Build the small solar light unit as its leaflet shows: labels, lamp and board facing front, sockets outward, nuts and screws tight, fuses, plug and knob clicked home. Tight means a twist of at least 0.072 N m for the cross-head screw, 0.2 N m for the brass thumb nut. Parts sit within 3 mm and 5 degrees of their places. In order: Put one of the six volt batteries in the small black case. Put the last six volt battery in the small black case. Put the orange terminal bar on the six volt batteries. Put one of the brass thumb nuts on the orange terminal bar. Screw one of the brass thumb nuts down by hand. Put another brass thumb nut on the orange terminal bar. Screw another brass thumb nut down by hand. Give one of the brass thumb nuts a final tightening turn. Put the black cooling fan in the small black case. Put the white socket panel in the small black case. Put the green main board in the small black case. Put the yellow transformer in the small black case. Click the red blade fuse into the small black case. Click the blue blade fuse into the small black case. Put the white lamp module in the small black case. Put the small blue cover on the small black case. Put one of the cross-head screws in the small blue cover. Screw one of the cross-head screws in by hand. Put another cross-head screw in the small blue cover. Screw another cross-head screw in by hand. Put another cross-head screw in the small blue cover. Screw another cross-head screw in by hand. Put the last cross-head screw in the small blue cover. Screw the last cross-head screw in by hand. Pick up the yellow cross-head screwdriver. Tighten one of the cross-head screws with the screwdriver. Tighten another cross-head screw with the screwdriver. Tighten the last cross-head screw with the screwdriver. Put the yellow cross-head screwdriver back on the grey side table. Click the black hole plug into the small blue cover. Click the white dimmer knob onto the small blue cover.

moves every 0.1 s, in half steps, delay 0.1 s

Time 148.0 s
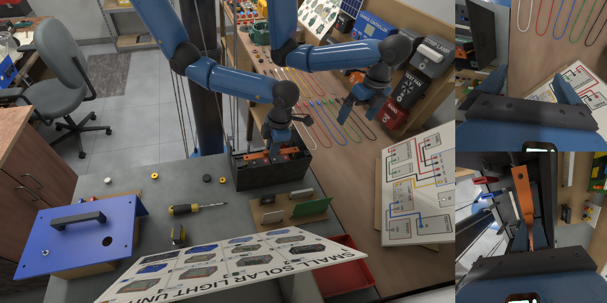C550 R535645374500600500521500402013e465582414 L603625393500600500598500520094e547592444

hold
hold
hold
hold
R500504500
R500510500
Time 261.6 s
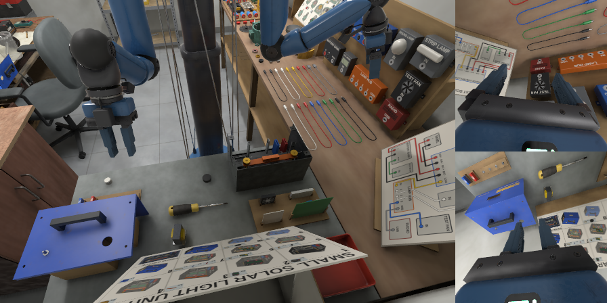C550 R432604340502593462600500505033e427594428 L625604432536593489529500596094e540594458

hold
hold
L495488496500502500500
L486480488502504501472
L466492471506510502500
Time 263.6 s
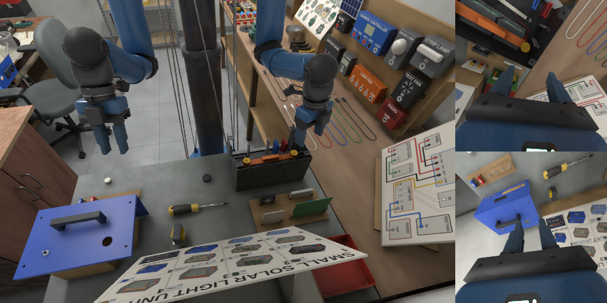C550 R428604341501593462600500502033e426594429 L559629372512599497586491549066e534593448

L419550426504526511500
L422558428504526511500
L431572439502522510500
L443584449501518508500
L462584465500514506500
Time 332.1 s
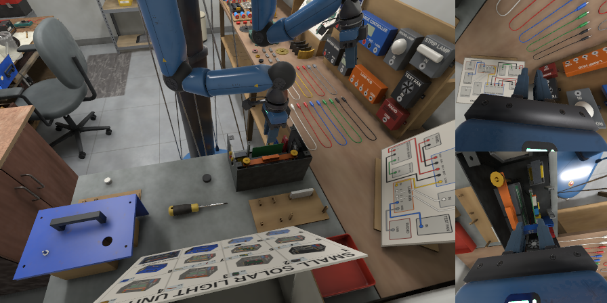C550 R535640389500600499480501598028e459594411 L609603441532593480553500585016e534594488

R552558563
R533564541
R516554521
R505534510
R500516503
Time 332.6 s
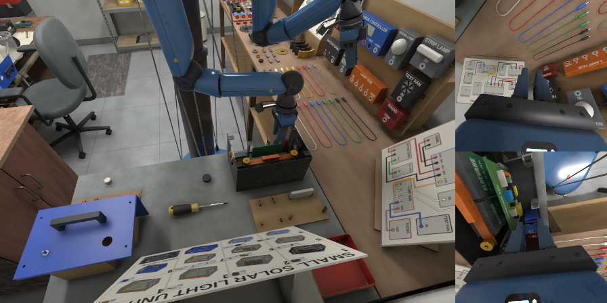C550 R545655401500600500480500598028e466593411 L609604441532593480553500585016e534594488

R500506500
hold
hold
hold
R497506500
R494512500
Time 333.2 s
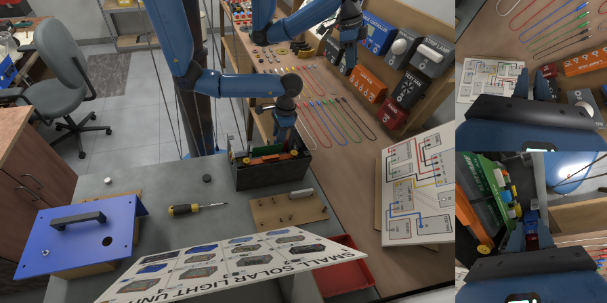C550 R546656401500600500480500598028e466593411 L609604441532593480553500585016e534594488

R497512500
R500512500
R500514500
R497518500
R497520500
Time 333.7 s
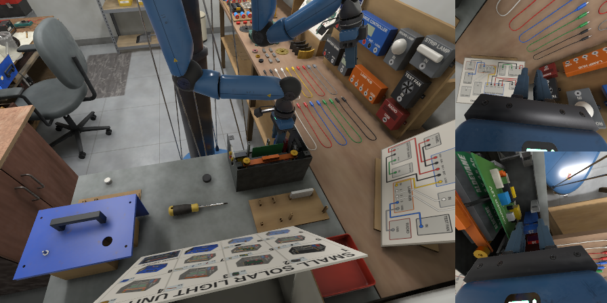C550 R545659401500600500480500598028e466593411 L609603441532593480553500585016e534594488

R497520500
R498520499
hold
hold
R498506499
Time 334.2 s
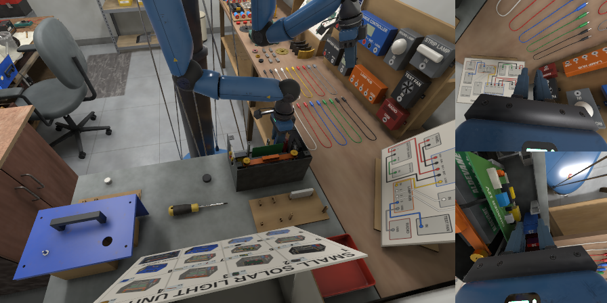C550 R545661401501600500480500598028e466593411 L609603442532593480553500585016e534594488

R498500499
R498498499
R498496499
hold
hold
R498498499
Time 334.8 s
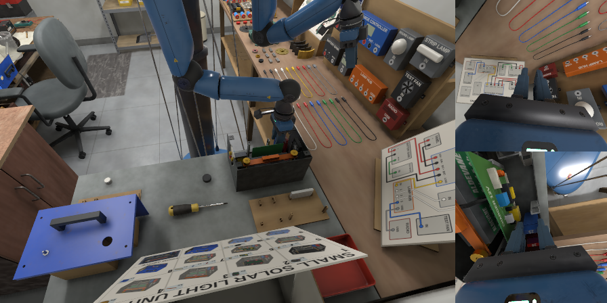C550 R545661401500600500480500598028e466593411 L609604441532593480553500585016e534594488

R498500499500500500510
R498500499500500500509
hold
hold
R500496500
R500482500
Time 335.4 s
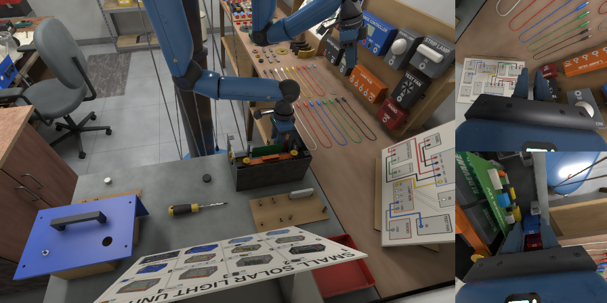C550 R545661401500600500480500598037e466593411 L609603441532593480553500585016e534594488

R500464500
R501444496
R505432485500500500491
R514434459
R523442433
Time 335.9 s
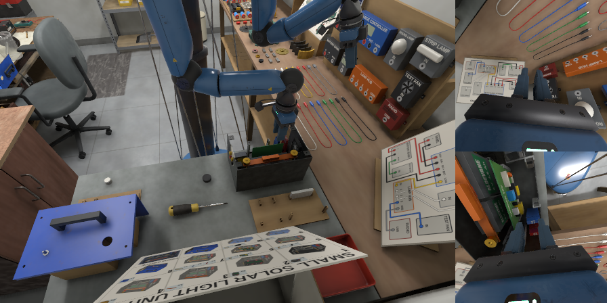C550 R545649400501600500480500598028e466593411 L609603441532593480553500585016e534594488

R531462411
R537482395
R538492385
R536496386
R534508395
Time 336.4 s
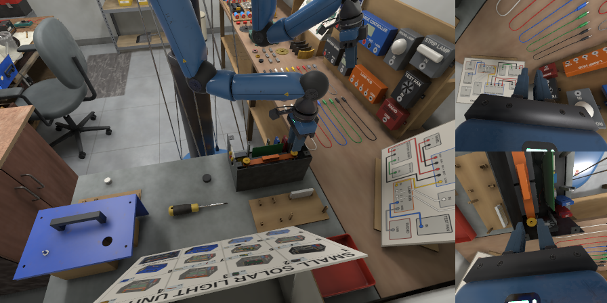C550 R554640374500600501480499598028e480590403 L609604441532593480553500585016e534594488

R531526408
R523556433
R514582459
R506590481
R503584497
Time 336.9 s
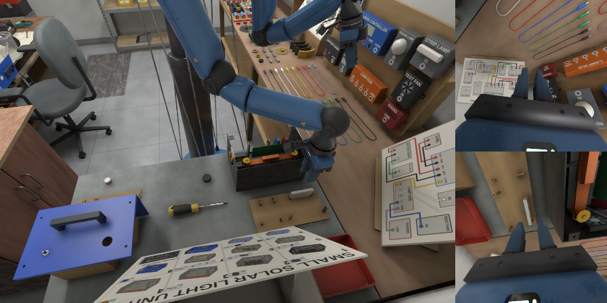C550 R561651352500600501480499598028e492583391 L609603441532593480553500585016e534594488

R500562503
R500538503
R500518503
hold
R499502502
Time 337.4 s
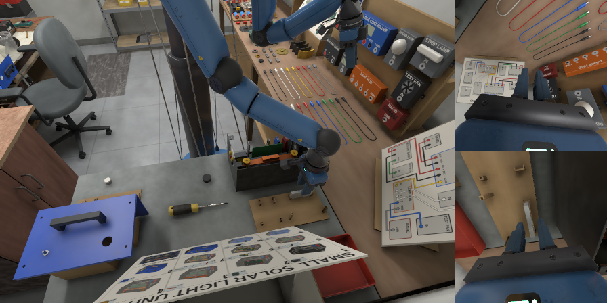C550 R561666351500600500480500598028e496581389 L609603441532593480553500585016e534594488

hold
hold
hold
R500508497
R500516494
R501524496
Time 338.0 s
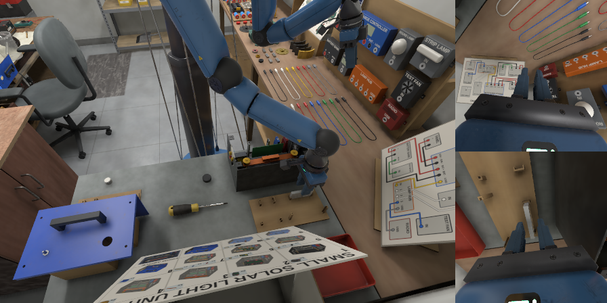C550 R561667351501600500480500598028e496581389 L609603441532593480553500585016e534594488

R501528498
R500524500499502502500
R500516500
R500506500500500500500
hold
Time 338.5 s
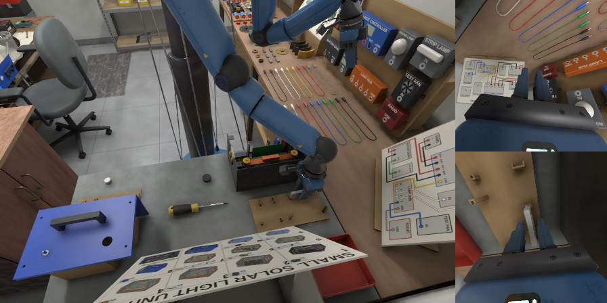C550 R562673351500600500481500598028e500577386 L609604441532593480553500585016e534594488

hold
R500500500500500500472
hold
hold
hold
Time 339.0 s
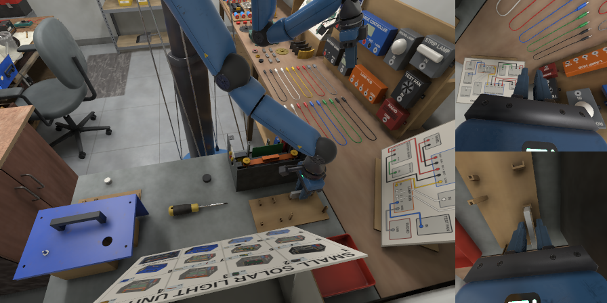C550 R561674351500600500481500598015e501577386 L609603441532593480553500585016e534594488

hold
hold
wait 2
R500488500
R500476500
R499464502
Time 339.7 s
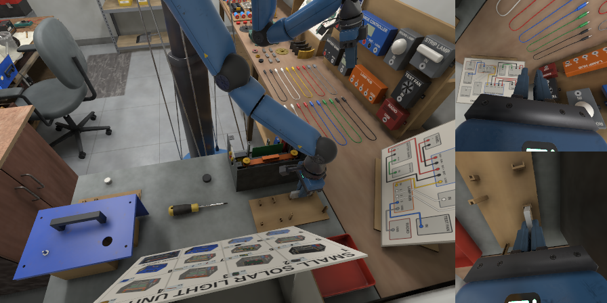C550 R562673351500600500481500598009e500578387 L609604441532593480553500585016e534594488

R499454502
R499448502
R500450500
R500464500
R500478500
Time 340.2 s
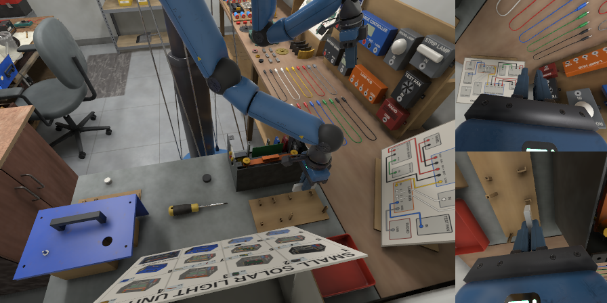C550 R561661351500600500481500598009e494582390 L609603441532593480553500585016e534594488

R500490500
hold
hold
B497499495
B489497481
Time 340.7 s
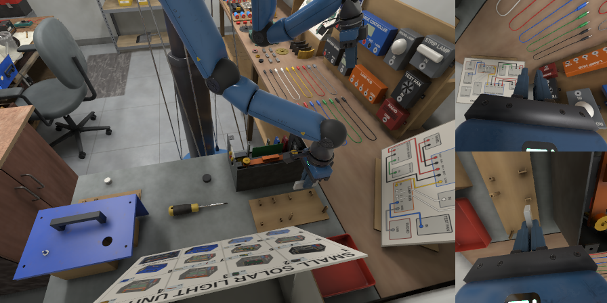C550 R561657351500600500481500598009e494582390 L609604441532593480553500585016e534594488

B479495464
R492496501 B471494451
B469493446
B472494451
B479495464
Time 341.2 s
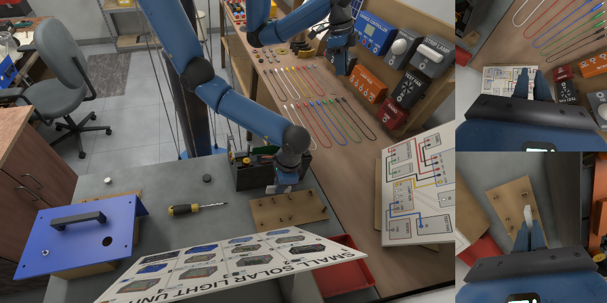C550 R534658346500600500495500600009e473582394 L594604428529593476565500576016e526594486

B490498482
hold
hold
hold
hold
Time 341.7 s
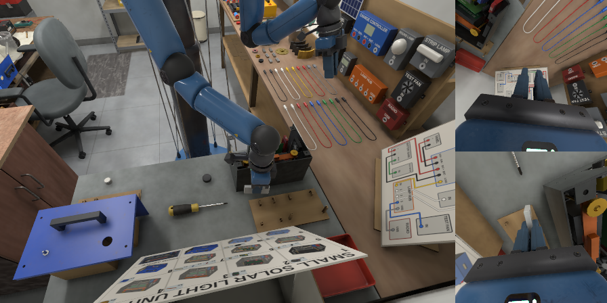C550 R521657345500600500502500600009e463582398 L587604424527593474570500572016e523594486

hold
hold
hold
hold
hold
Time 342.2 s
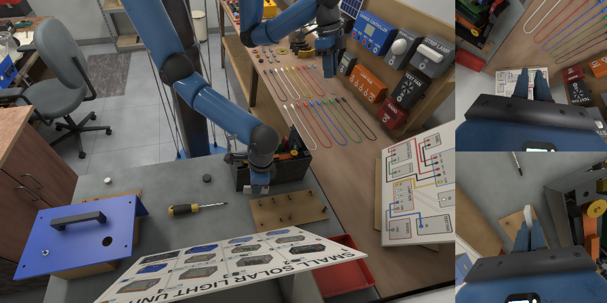C550 R520657345500600500502500600009e463582398 L585603424527592474570500572016e522594485

R503484500
R499458504
R499430517500498500500
R501410533500496500500
R506414558500494500500
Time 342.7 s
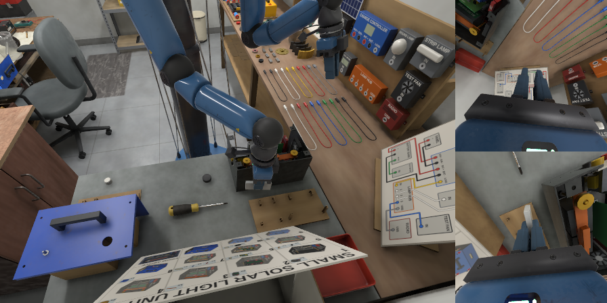C550 R521649346500600500501500600009e461584400 L586604423527593474570500572016e523594485

R511434580502492501500
R515462600502490501500
R516488611502488501500
R515508615502486501500
R515520615503486500500
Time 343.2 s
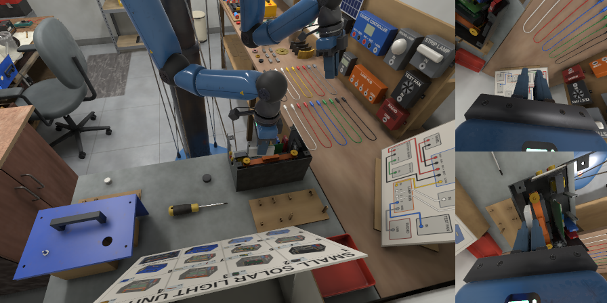C550 R524634366500600499494501600009e457588411 L586604424527593474570500572016e523594485

R514536610501488498500
R514552601500490500500
R509564576502492501500
R507566548501494498500
R503552524
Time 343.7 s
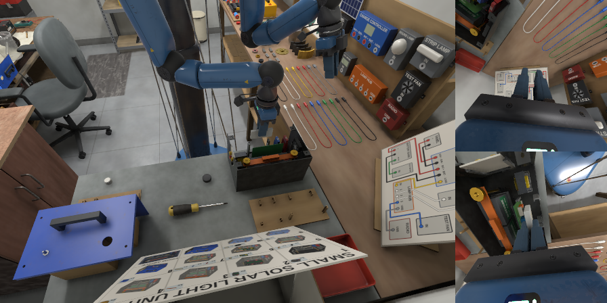C550 R527643396499600499483501598009e452591421 L586603424527593474570500572016e523594485

R501532508
R499514502
R500504500
hold
hold
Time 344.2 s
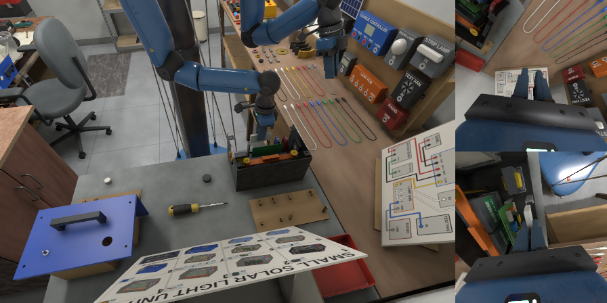C550 R528653400500600500481500598009e451591422 L586603424527593474570500572016e523594485

hold
hold
hold
R497500500
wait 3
R496504505
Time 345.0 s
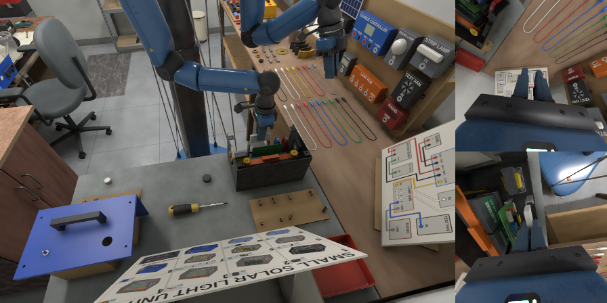C550 R528653400500600500481500598009e451591422 L586603424527593474570500572016e523594485

R492508506
R493510505500498500500
R499510502
R499510502
R499510502
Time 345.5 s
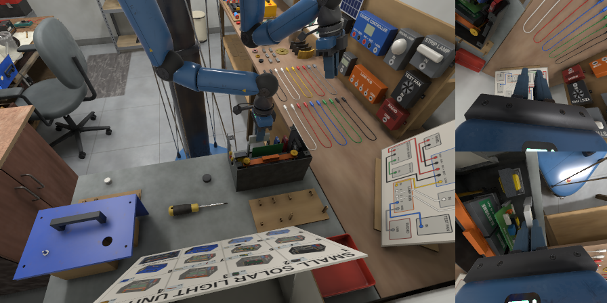C550 R527655401500600500480500598009e450591422 L586603424527593474570500572016e523594485

R497508500
R497502500502500501500
hold
hold
R497510500
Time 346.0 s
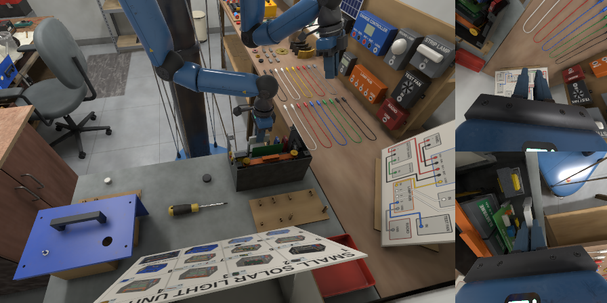C550 R527657401500600500480500598009e450591422 L586604424527593474570500572016e523594485

R497518500
R497516500
R497512500
R497508500
hold
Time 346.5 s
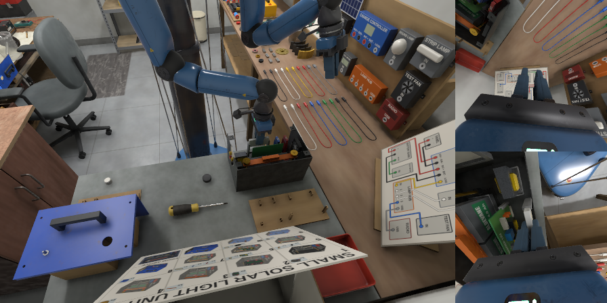C550 R527661401500600500480500598009e451591422 L586604424527593474570500572016e523594485

hold
R497500500500500500511
hold
hold
hold
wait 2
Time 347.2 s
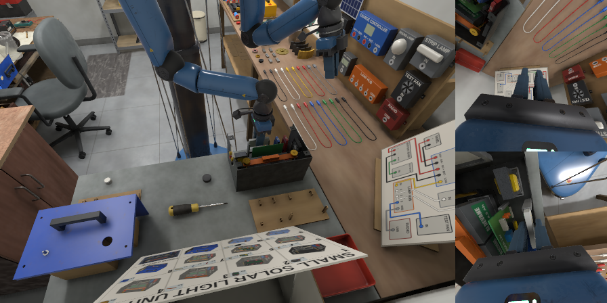C550 R527661401500600500480500598020e450591422 L586604424527593474570500572016e523594485

R500490500
R498474499
R488452492
R473428482
R452424467499500502520
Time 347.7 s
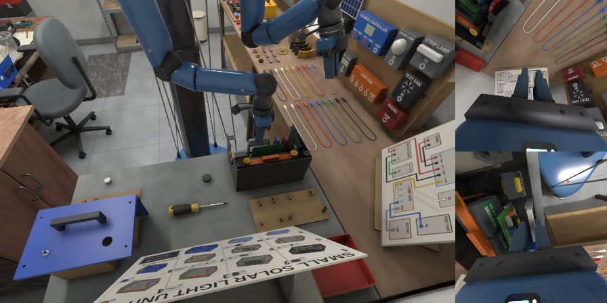C550 R525653400500600500480500598020e449592422 L586604424527593474570500572016e523594485

R431436452
R416454441
R408470435
R405480432
R404486431
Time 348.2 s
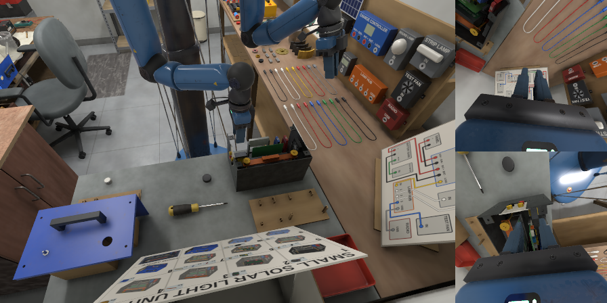C550 R504639385500600500480500598040e437594424 L586603424527593474570500572016e523594485

R405490432
R405490432
R404488431
R404488431
R404490431
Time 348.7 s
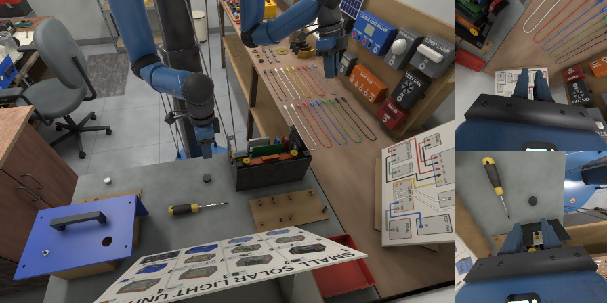C550 R477635366500600500480500598040e430594428 L586603424527593474570500572016e523594485

R404490431
R404490431
R405490432
R404488431
R404488431
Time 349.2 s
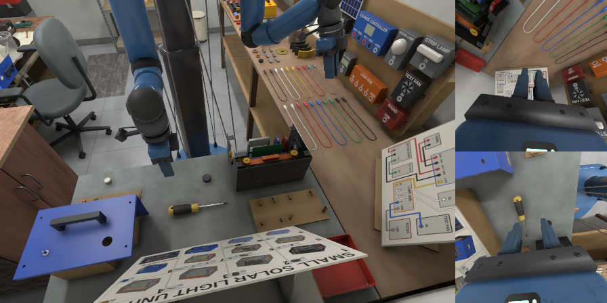C550 R451632348500600500480500598040e431594423 L586603424527593474570500572016e523594485

R404488431
R404490431
R404490431
R402488430
R402488430
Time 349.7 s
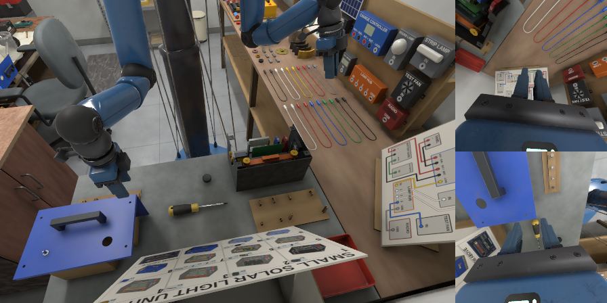C550 R425629329500600500480500598040e429592408 L586603424527593474570500572016e523594485

R405488432
R414492437
R428500449
R449510464
R474518481
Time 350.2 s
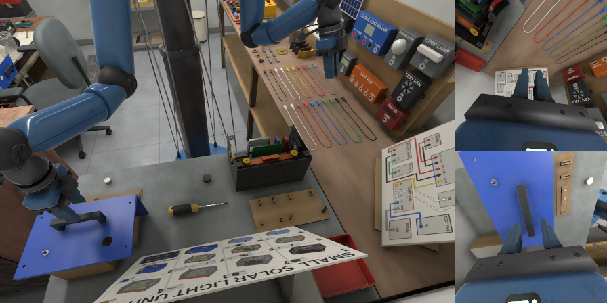C550 R402628313500600500480500598040e421585390 L586603424527593474570500572016e523594485

R491516492500500500500
R497508497
hold
hold
hold
hold
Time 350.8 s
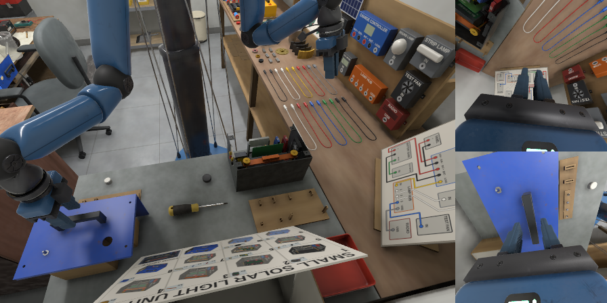C550 R400631311500600500480500598040e419584387 L586603424527593474570500572016e523594485

R500508503
R502518504
R500528503
R500532500
R500526500
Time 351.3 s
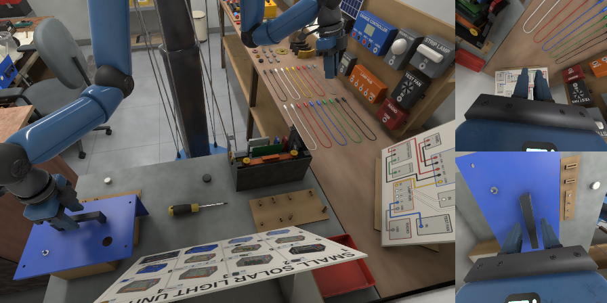C550 R400636312500600500480500598040e419584388 L586603424527593474570500572016e523594485

R500516500
R500508500
hold
hold
R500498500500502500460
hold
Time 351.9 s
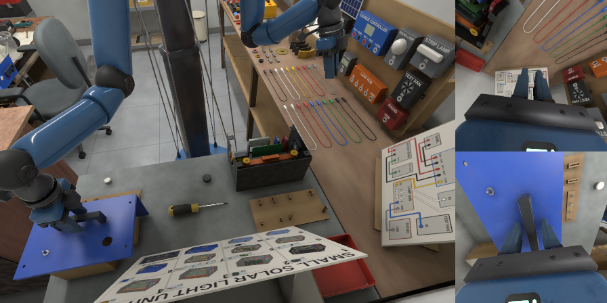C550 R400639311500600500480500598040e420585389 L586603424527593474570500572016e523594485

R500500500
hold
hold
hold
hold
